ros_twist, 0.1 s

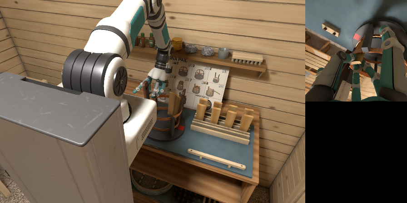R 569 77 176, -44 11 -89, -43 -90 11, 7, tips 0 -12 146, 89 -29 145, 6 9 146, -6 9 146, -100 -33 140. Base. Camera -260 -273 819, 73 31 -61, 38 -92 -1

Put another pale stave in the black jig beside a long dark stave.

twist: {linear: {x: 0.000, y: 0.000, z: 0.000}, angular: {x: 0.00, y: 0.00, z: 0.00}}
gripper: {position: 0.000}
thumb: {thumb_x: 0.000, thumb_y: -0.191, thumb_z: 0.150}
index: {index_x: 0.000, index_y: 0.000, index_z: 0.000}
middle: {middle_x: 0.080, middle_y: 0.145, middle_z: 0.130}
ring: {ring_x: -0.090, ring_y: 0.180, ring_z: 0.145}
little: {little_x: 0.000, little_y: 0.000, little_z: 0.000}
cmd_vel: {linear: {x: 0.000, y: 0.000}, angular: {z: 0.00}}
